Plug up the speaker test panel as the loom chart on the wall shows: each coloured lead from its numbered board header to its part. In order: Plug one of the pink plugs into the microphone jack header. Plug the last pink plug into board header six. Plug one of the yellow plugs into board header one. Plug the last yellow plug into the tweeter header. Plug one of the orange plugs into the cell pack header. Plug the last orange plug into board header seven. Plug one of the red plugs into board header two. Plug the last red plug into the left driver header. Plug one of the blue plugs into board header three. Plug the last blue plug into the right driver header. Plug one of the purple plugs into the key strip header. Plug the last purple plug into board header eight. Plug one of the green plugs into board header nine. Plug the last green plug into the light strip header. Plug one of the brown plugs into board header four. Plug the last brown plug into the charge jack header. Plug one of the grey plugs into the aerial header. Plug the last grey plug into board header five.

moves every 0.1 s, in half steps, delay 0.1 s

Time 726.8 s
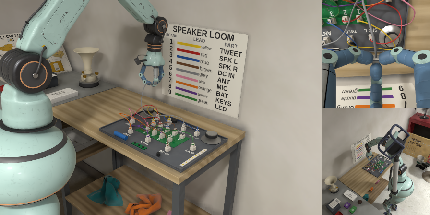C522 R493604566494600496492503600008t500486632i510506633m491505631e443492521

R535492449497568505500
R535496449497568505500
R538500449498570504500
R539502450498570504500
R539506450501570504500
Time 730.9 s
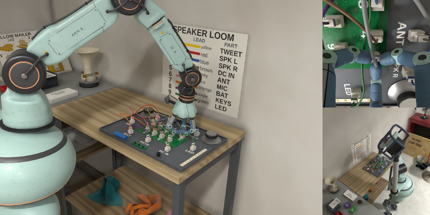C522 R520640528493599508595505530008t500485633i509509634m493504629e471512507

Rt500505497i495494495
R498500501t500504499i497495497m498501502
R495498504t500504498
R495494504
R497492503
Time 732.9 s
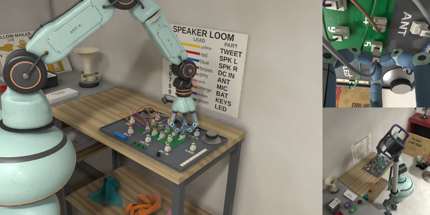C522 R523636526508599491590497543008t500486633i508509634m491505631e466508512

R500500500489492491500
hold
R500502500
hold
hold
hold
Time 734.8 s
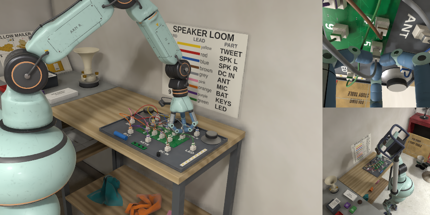C522 R523637526512598487589495546009t500486633i508509634m491505631e465508514

hold
R502502499
hold
hold
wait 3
R498500501
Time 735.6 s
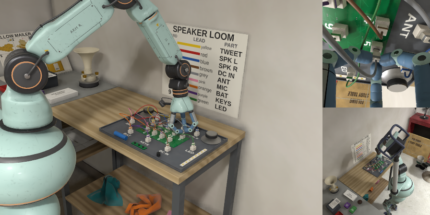C522 R523638526512598487589495546008t500486633i508509633m491505631e466508514

hold
hold
hold
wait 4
R498498501
R498500501
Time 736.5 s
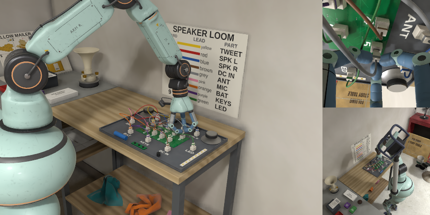C522 R523637526512598487589495546008t500486633i508509633m491505631e465508514

hold
R500502500
hold
hold
R500502500503498503500
R502502499507496508500
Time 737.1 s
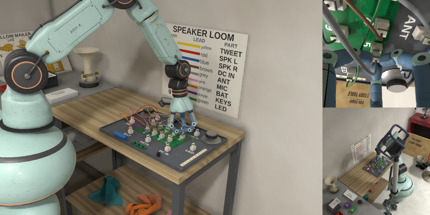C522 R522638527512599487588495546008t500486633i508509633m491505631e466508514

R502502499510496512500
R502502499513496512500
R502502499515496514500
R500502500512496514500
R500502500510498512500
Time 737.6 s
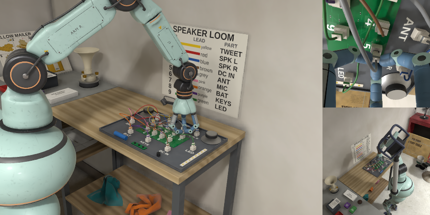C522 R522638527500600499587501550008t500486633i507509633m491505631e469510510

R502502499509500511500
R500502500508500509500
R500502500507500508500
hold
R500500500501500502500
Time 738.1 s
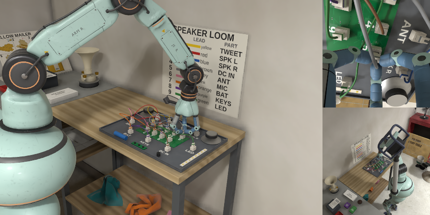C522 R522638527493600505587504550008t500486633i507509633m491505631e471512507

hold
hold
R500502500500498500500
hold
R501502502500498500500
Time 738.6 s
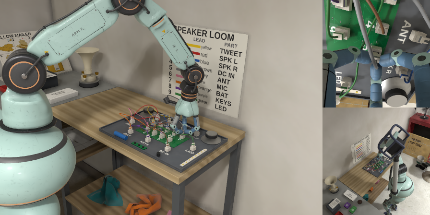C522 R522638527492600505586504550008t500486633i507509633m491505631e471512507

R501502502500496500500t500504498i498493497m501500499
Ri498494497
R500502500i497493497
Rt500505497i497493496m501499499
Ri496493496m502499499
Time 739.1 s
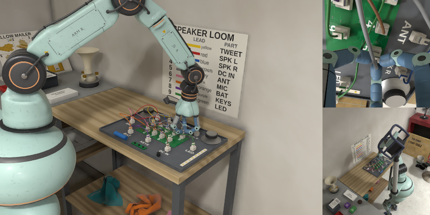C522 R523638527492600505585504552008t500486633i507509633m492505630e471512507

Rt500506497i495492495m502498499
Rm502499499
Rt500507496i494491494m503498498
R500502500t500510494i491489491m506497495
Ri490489491
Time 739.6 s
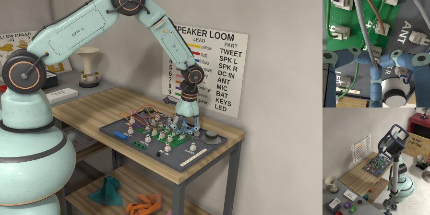C522 R522638527492600505585504552006t500486633i506509633m493504630e471512507

Rm507496495
R500504500
hold
hold
R500504500
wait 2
R502504499501498502500t500511494i490488490
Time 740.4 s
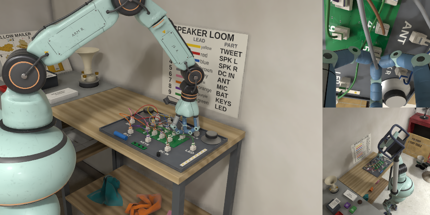C522 R522639527492600505585504552006t500486633i505510632m493504629e471512507

R502506499503494503500
R501506502503492503500t500511493m508496494
R501506502503494503500
R500508500501496502500
R500508500501496502500
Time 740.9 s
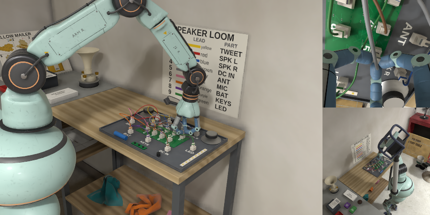C522 R523639527490599507582505556006t500486633i505510632m493504629e472513507

R500508500
hold
R501508502
hold
R500508500
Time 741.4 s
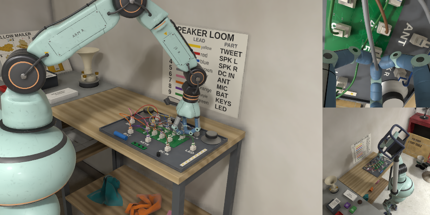C522 R523639527489599507582505557005t500486632i504510632m493504629e473514507

hold
hold
Rt500511493i491487490m508495494
R500510503500498500500
R498510501500496500500
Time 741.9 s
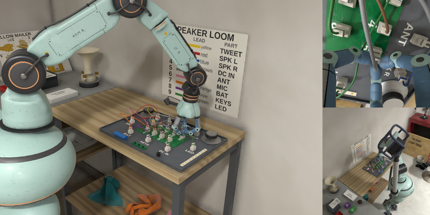C522 R523639527489599507581505558005t500486632i504510632m493504629e473514507

R500510500
R500510500500498500500
R500508503
hold
hold
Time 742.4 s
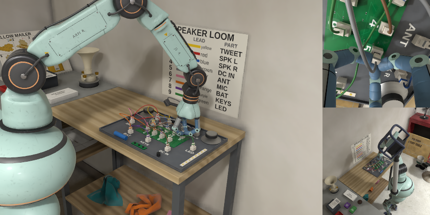C522 R523640526489599507580505560003t500487632i501509629m493502629e473514507

R500506503497500500500
R500506503493500501500t500511495i495489494m507498496
R500506503491500502500t500510494
R498506504491500502500m506498496
R498506504491500502500t500510494
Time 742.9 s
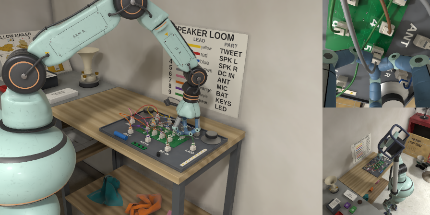C522 R523640526488599501580509559003t500487632i501509629m493502629e473515508

R500506503491500502500t500510495i496489495
R500506503491500502500
R500506503493500501500
hold
hold
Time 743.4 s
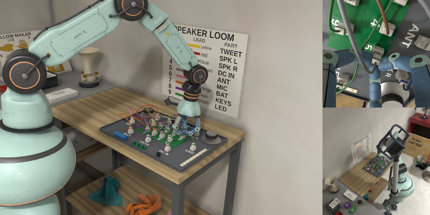C522 R523640526487599495580513559003t500487632i501509630m494502629e473516510

R498504501496500501500t500509495m506499497
R498504501493500501500i496490495
R498504501493500501500m505499497
R498504501494498500500
R498504501493498498500
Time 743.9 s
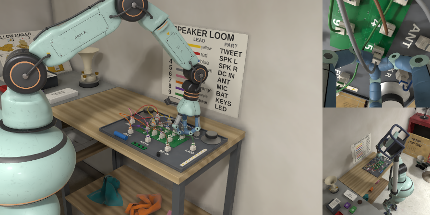C522 R523640526487599491579516559003t500487632i501509630m494502629e473517512

R498502501492498499500
hold
R497502500496498501500
hold
hold
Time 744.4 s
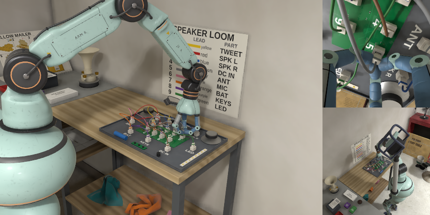C522 R523640526487598486579518559003t500487632i501509630m494502629e473518513

hold
hold
R499500498
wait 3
R500502500500498500500
R500500500500496500500
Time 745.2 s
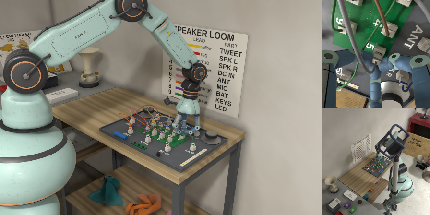C522 R523639526487598486578519560003t500487632i501509630m494502629e473517513

R498502501500496500500
R498502501500496500500
R500504500i497489495
hold
R500504500
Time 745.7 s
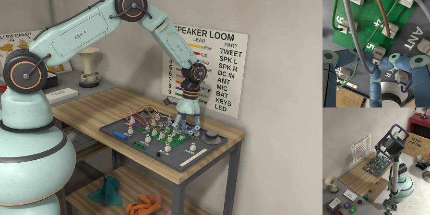C522 R523639526488598485577519562003t500487632i501509630m494502629e472517513

R500506500
hold
R498506501
hold
R500506500t500509495i496489495m506498497
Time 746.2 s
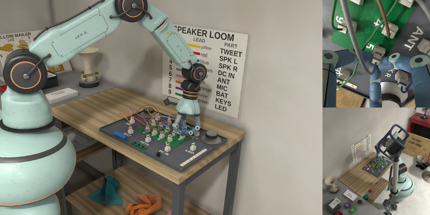C522 R523640526488598486577519562003t500487632i501509630m494502629e473518513

hold
hold
Rm506498496
R498504501
R498502501
hold
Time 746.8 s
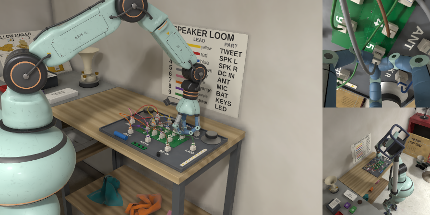C522 R523640526488598485577519562003t500487632i501509630m494502629e473518513

hold
R501502502m505499497
hold
hold
Ri497490496
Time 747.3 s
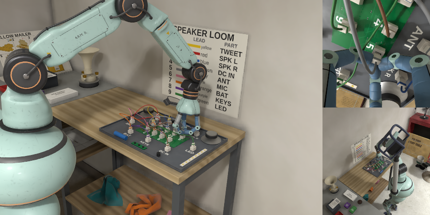C522 R523640526488598485577519562003t500487632i501509630m494502629e473518513

hold
Rt500508496
hold
hold
R500502500502500499500
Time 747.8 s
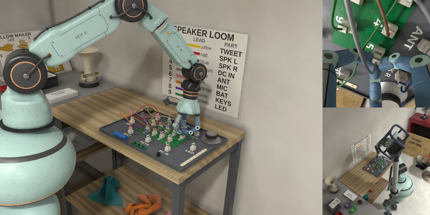C522 R523640526488598485577519562003t500487633i501509630m494502629e473518513

Rm504499498
R500500500503500497500i498490496
hold
hold
Rt500508496i498490497m503500498
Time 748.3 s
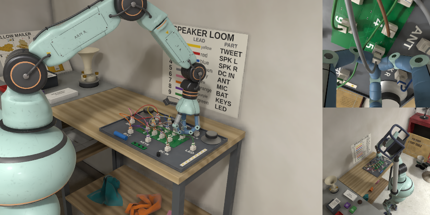C522 R523639526489599487577516562003t500487633i502509630m494502630e472517513

Rt500507496i498491497
Ri499491497
Ri499491497
R501502502502500499500m502500499
Rt500507497
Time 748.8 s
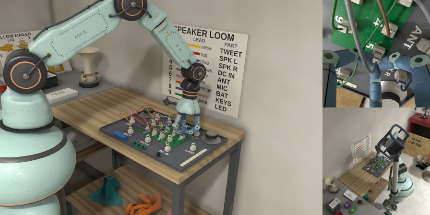C522 R523639526490599488577516562004t500487633i502509631m494502630e472516513

R500502500502500496500
hold
R501502502502500499500
R501502502502500499500
R501502502502500499500t500506497i499492498
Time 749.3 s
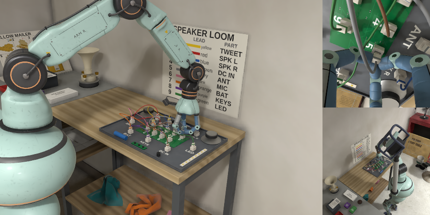C522 R523639526491599489577514562004t500487633i502509631m494502630e472515512

Rm501501500
Ri500492498
hold
hold
R498502501502500499500
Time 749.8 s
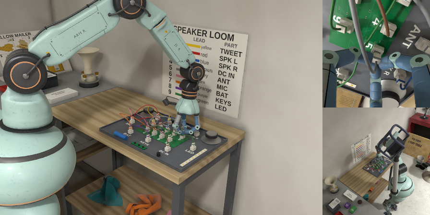C522 R523639526492599489577513562004t500487633i503510632m494503630e472515512

R498502501503500497500
R500504500505500496500
R500504500m500501500
R498504501503500497500
R498506501503500497500
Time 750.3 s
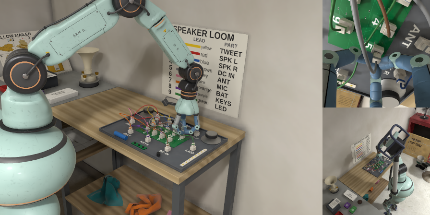C522 R523639526494600492578509563004t500487633i503510631m494503630e471514511

R498506501503500497500m501500499
R500506500i499491498m502499499
R500506500t500507496i498491497m503499498
hold
hold
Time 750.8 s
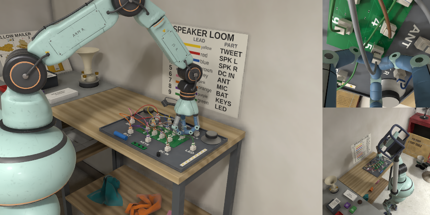C522 R523640526495600494578507563004t500487633i502510631m494503630e471513511

hold
R500504503501500502500i498490497
R498504501503500503500
hold
R500504500503500503500
hold
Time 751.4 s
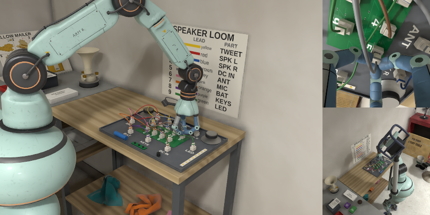C522 R523639526494600495577508563004t500487633i502510631m494503630e471514510

R498504501
R498504501501500502500
hold
R498504501501500502500
hold
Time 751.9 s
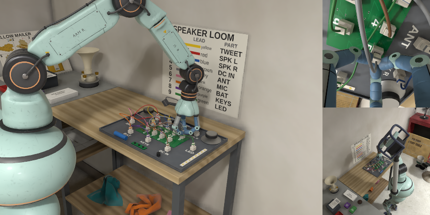C522 R523639526493600497577508563004t500487633i502510631m494503630e471514510

hold
hold
R498506501501500502500
hold
R500506500501500502500
R500508500503500503500
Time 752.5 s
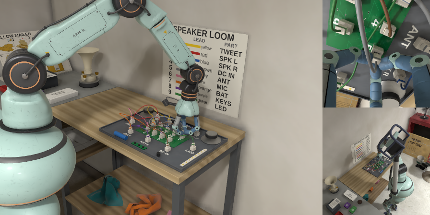C522 R523640526492600498577508563004t500487633i502510631m494503630e472514510

hold
R498508501
R498508501
R498508501
R498510501
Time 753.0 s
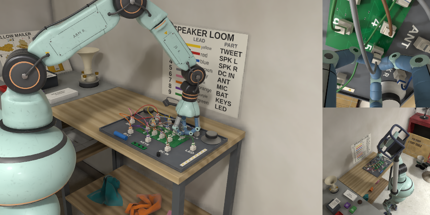C522 R523640526491600499577508563004t500487633i502510631m494503630e472515509

hold
Ri498490497m503499498
Rt500508496i497490496m504499497
hold
hold
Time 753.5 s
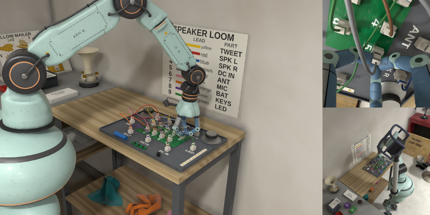C522 R523640526491600499577508563004t500487633i502509630m494503630e472515509

Rm504498497
R498508501499500498500
R497508503497500497500
R498510504496500498500
R497510503496500498500t500509496i497490496m505498497
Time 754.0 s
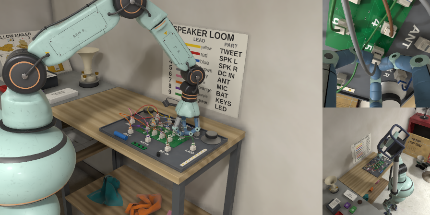C522 R523640526492600498577508563003t500487633i502509630m494503630e472515510

R497510503497500497500
Rt500509495i496489496
R498510501499500498500
hold
hold
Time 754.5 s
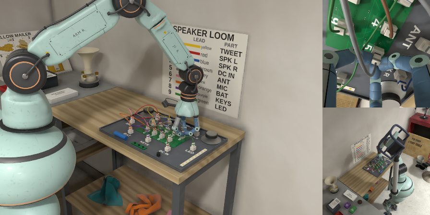C522 R523641526494600496577507563003t500487633i501509630m494502629e471514510

R498510501497500500500
R498512501
R498512501496502498500
R498512501
R498512501497500500500
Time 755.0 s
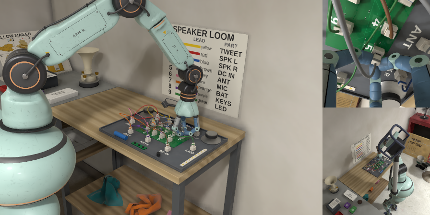C522 R523641526495600494578508562003t500487632i501509630m494502629e471514511

R498512501497500500500
R498514501496500498500
hold
R498512501497500500500
R500510503498500501500
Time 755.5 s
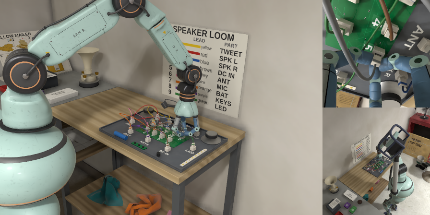C522 R523641526496600492578508562003t500487632i500509630m494501629e471515512

hold
hold
R498508501t500508496i498490497m504501498
R498506501
hold
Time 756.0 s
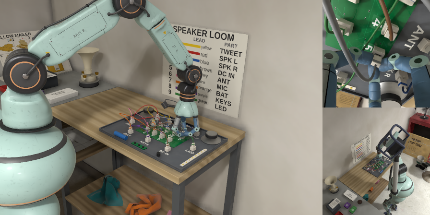C522 R523641526496600491578509562003t500488632i500510630m494500629e471515512

R498504501t500507497i499490498m504501499
hold
R498504501i499490497
R498502501
Ri500490498m503502499
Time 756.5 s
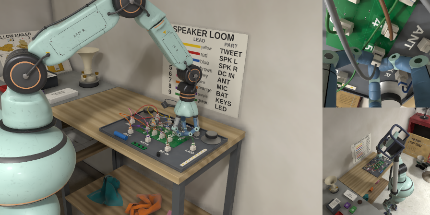C522 R523641526496600491578509562003t500487633i501510630m494500629e471514512

Rt500506497i501491498m502502499
Ri501491499m501503500
Rt500505498i501491499
hold
hold
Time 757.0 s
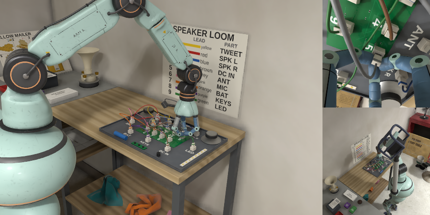C522 R523641526496600491578509562004t500487633i501510630m494502630e471514512

R498504501497498500500
R498504501496498498500
R498504501496498498500
R498504501494500500500
R500506500494500500500i502492499m500501500
